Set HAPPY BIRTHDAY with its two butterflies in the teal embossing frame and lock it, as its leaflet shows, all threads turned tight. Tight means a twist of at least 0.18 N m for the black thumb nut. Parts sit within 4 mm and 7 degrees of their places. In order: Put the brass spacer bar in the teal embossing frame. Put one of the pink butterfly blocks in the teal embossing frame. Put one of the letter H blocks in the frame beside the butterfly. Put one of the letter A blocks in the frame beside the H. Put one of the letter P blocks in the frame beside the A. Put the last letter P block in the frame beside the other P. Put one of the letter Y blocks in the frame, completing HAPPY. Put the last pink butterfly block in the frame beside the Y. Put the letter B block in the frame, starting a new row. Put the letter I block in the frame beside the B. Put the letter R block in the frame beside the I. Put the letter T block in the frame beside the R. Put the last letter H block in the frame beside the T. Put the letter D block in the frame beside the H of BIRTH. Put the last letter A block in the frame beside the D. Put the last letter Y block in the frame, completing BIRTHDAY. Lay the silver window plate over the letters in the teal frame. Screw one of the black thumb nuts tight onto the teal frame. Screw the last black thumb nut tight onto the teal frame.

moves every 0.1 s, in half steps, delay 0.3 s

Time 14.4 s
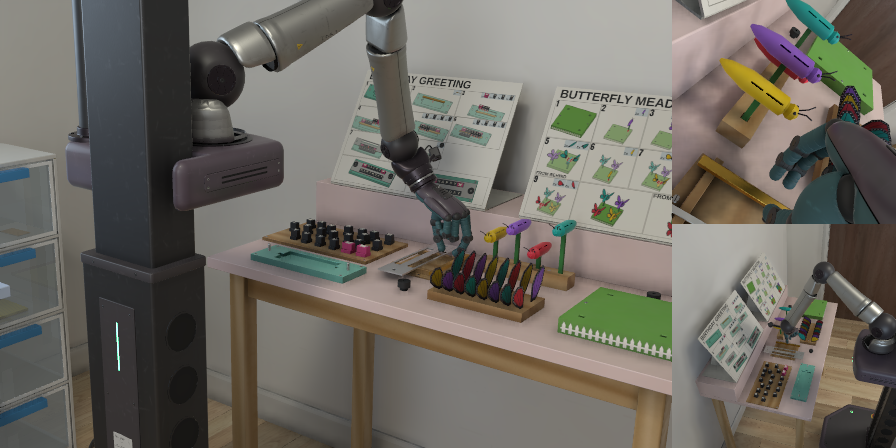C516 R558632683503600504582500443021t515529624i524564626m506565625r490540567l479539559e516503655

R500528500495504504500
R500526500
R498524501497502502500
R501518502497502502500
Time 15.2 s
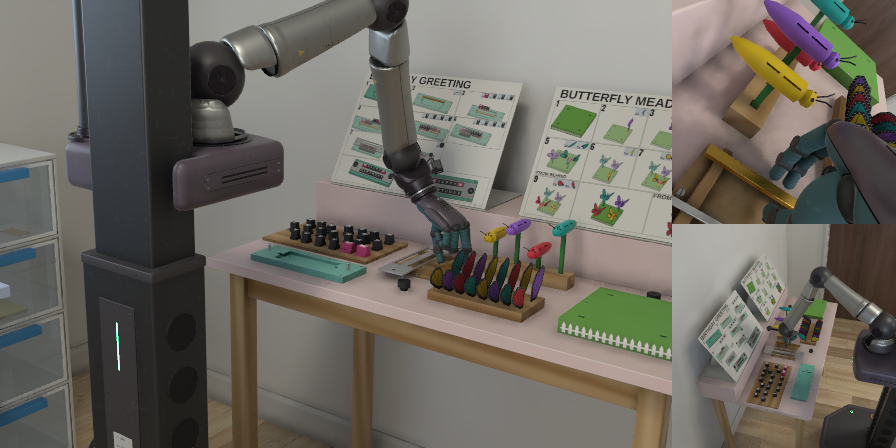C516 R558639683500600501581500441021t515529624i524564626m506565625r490540567l479539559e517510657

Rt500505500i500494500m500495500
hold
Rt500505500i500493500m500495500
Rt500505500i500493500m500495500
Rt500505500m500495500
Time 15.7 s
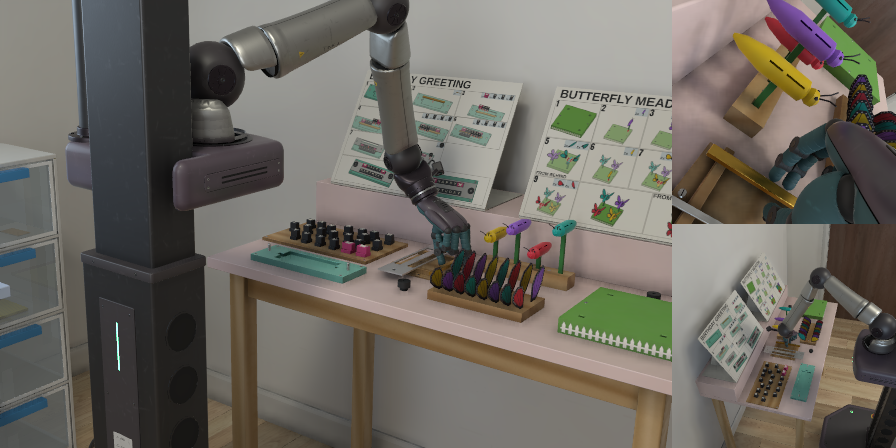C516 R558639683500600500580500441016t515531625i524561626m506562626r490540567l479539559e518511657

Rt499500500i499499499m500494500
Rt500505499i499495498m500498499r500500499
Rt501512496i498492497m500496497r500500498l500501499
Rt502519493i498490497m500494496r500500497l501500497
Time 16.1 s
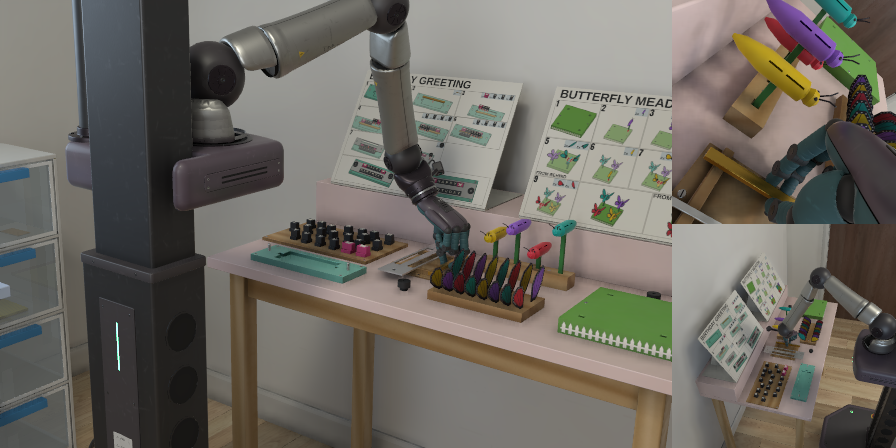C516 R558639683500600500580500441007t515534625i524556627m506557626r490540567l479539559e518511657

Rt502520492i498489496m499493496r500500497l501500497
Rt502518493r500500497l501500497
Rr500500497
Rm500492496r500500497l500500498
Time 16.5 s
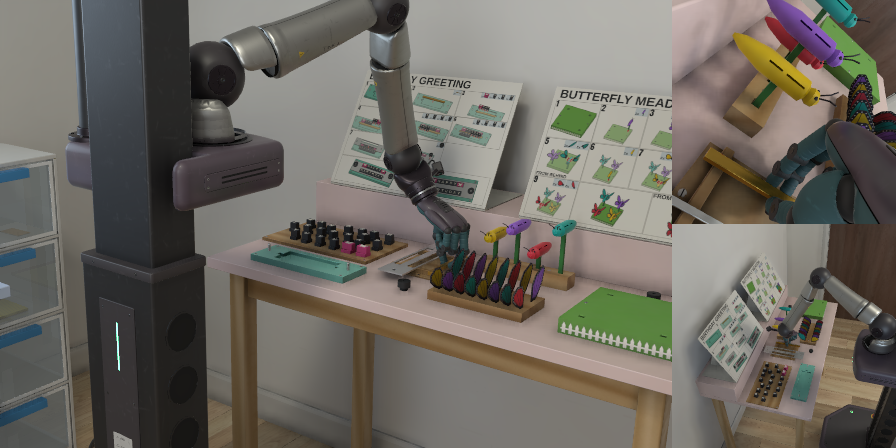C516 R558639683500600500580500441005t515536624i524555626m507556625r490540564l479539557e518511657

hold
Rt502518494r500501497l500501498
hold
hold
R499488498r500501498l500501498
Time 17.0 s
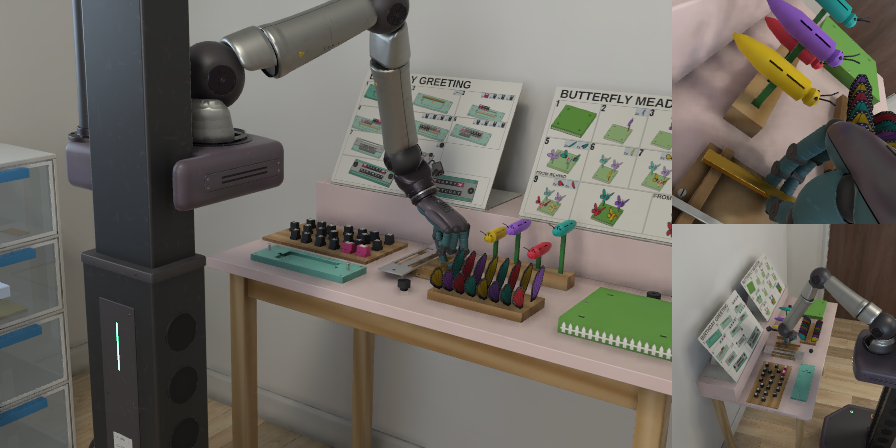C516 R558639683500600500580500441005t515536624i525555626m506556625r490540560l479539554e518511657

R499478498
R499460498
R497448500r499501499l500501499
R488446501500494500500
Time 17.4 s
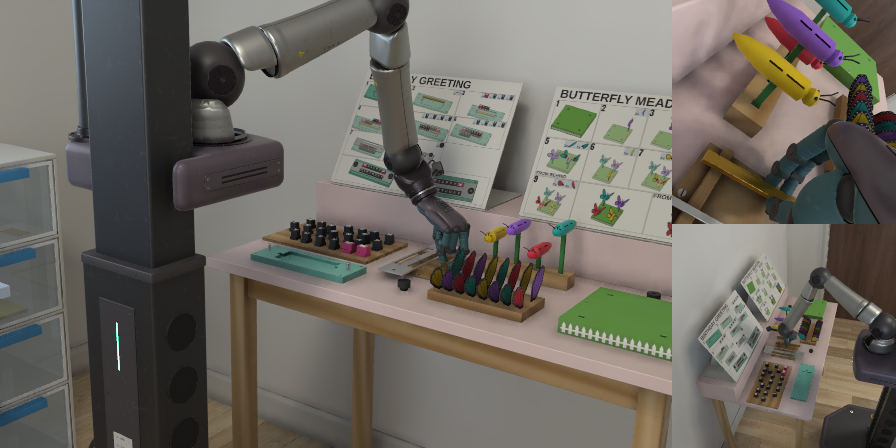C516 R558639683500600500580500441005t515535624i525554626m506556625r490541558l479541552e518511657

R477452502500486500500
R457470502500474500500
R441486504500464500500
R428498504500456500500
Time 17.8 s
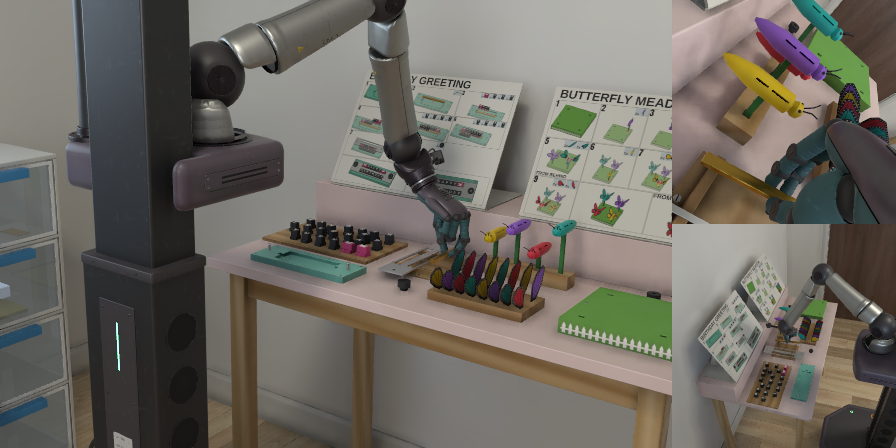C516 R558632683500600500581500441005t515535624i525554626m506556625r490542556l478542551e516505655

R424504505500454500500
R422504506500452500500
R422504506500454500500
R422504506500454500500
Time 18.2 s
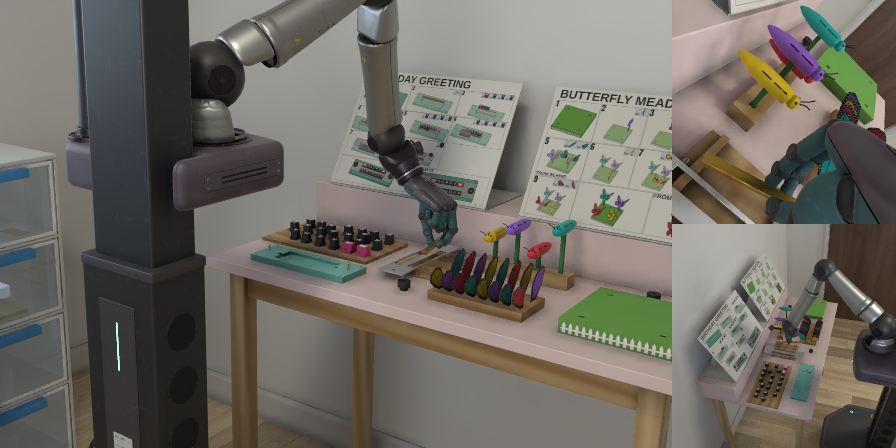C516 R551628684500600500589500454005t515535624i525554626m506556625r490542556l478542551e512498655

R422504506500454500500
R424504505500452500500e495498504
R424504505500452500500t504518493r500501500e500500503
R424504505501452502500e503504500
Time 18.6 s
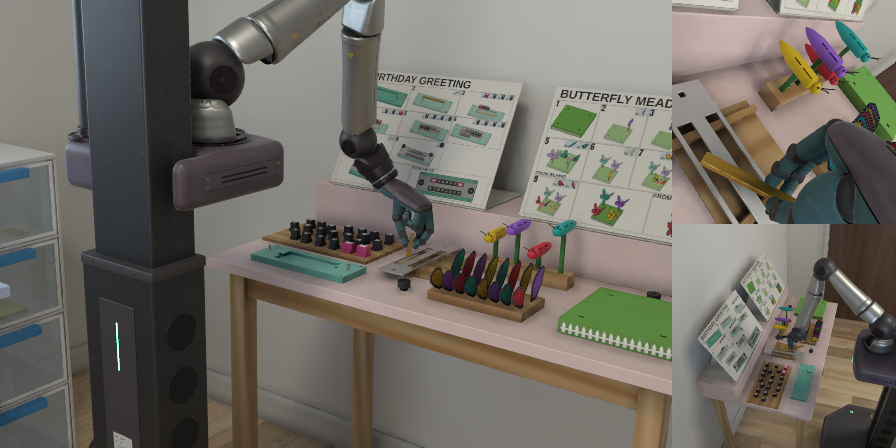C516 R537629685501600500598499482005t515535624i525554626m506556625r490542556l478542551e509495658

R422504506501454502500e501506504
R423504507500454500500e502508506
R423504507500454500500
R425504506500454500500
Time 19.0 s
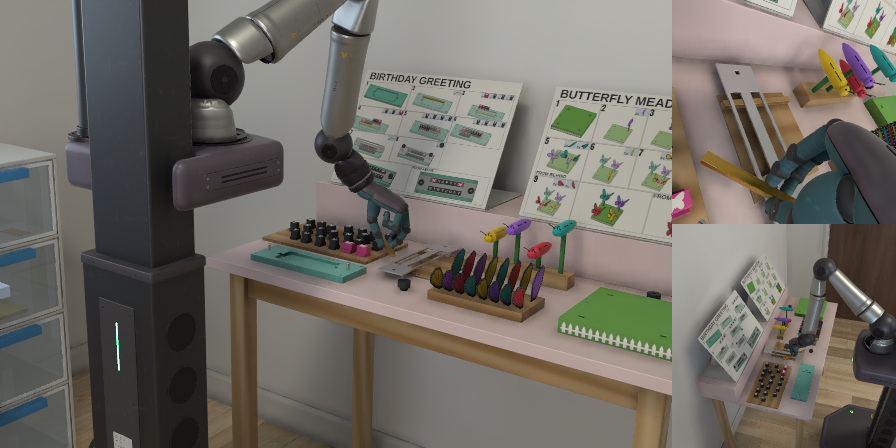C516 R526630686501600500600499507005t515535624i525554626m506556625r490542556l478542551e508495659

R424504505501454502500
R422504503501454502500
R424504505500452500500
R424504505500452500500
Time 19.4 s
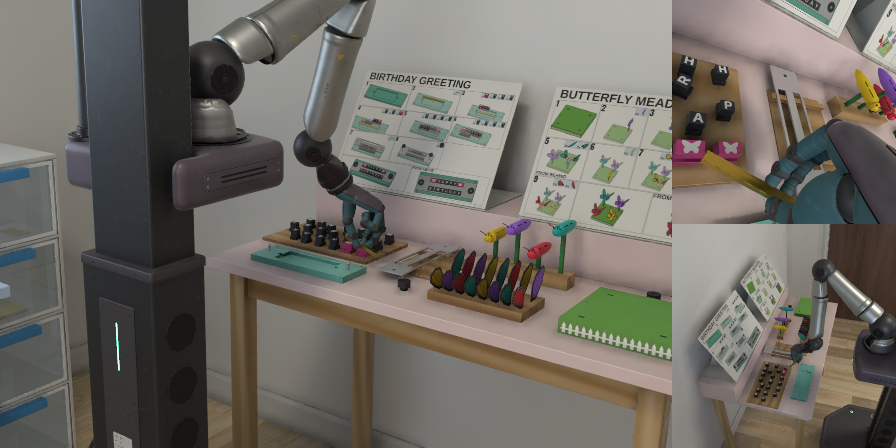C516 R512631688501600500593499536005t516535624i525554626m506556625r490543556l478542551e508496660

R425504506500454500500
R428504504501456502500
R436504505500460500500
R450502503500468500500
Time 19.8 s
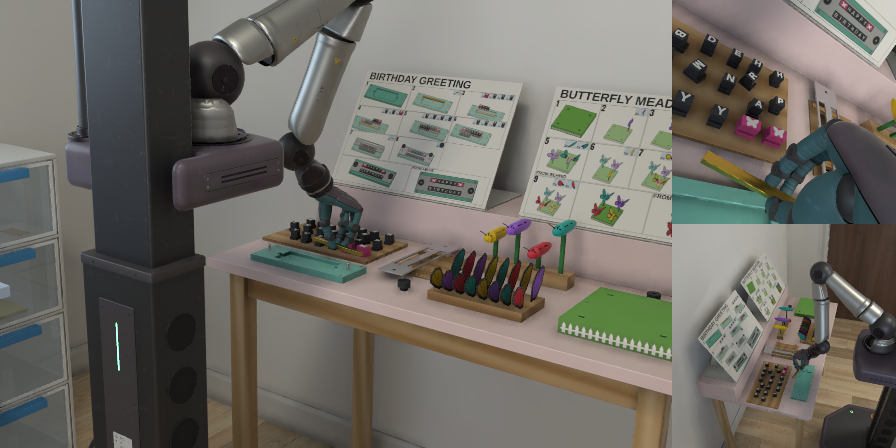C516 R499632689501600500580500560005t516535624i525554626m506556625r490543556l478542551e508498663

R464502502500478500500
R479500498501488502500
hold
hold
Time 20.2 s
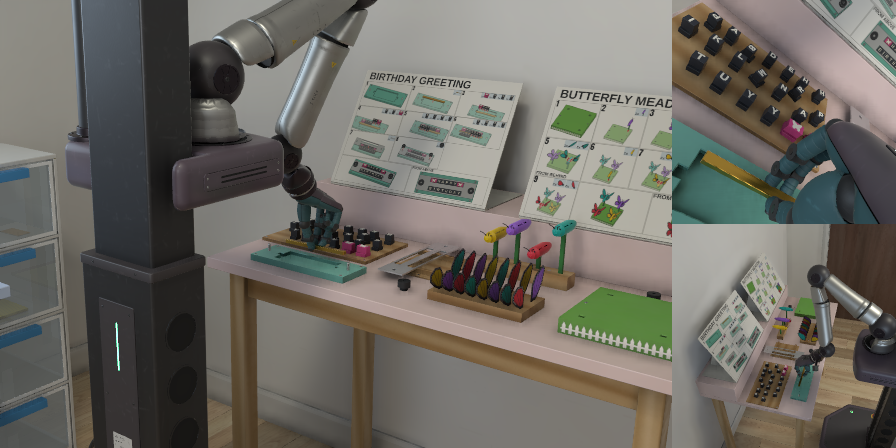C516 R489633690501600500565500576005t516535624i525554626m506556625r490543556l478542551e507501666

hold
hold
hold
hold
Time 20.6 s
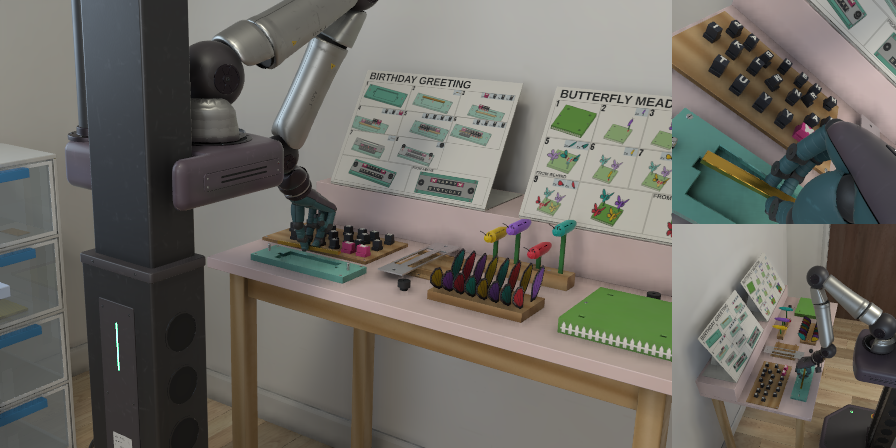C516 R485633690500600500559500580005t516535624i525554626m506556625r490543556l478542551e507501667

R502498499
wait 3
R500508497513502500500
R501516494524504502500e550564477
R500524493530504497500e557592483
R497524492528504491500e544600495
R495522494523502488500
